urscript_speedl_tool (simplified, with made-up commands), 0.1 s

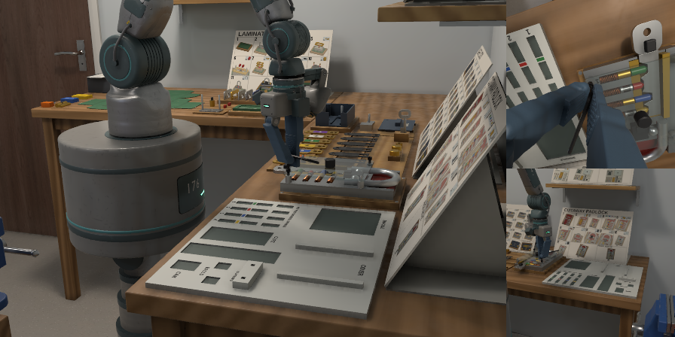R 70 341 1188, 3 100 -2, 78 -1 63, 4. Base. Camera 423, -1 29 96, 100 3 0

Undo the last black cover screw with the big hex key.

speedl(in_tool([0.006, 0.010, 0.000, -0.06, -0.05, -2.21]), a=5)
rq_move(255)
set_base([0.000, 0.000, 0.00])
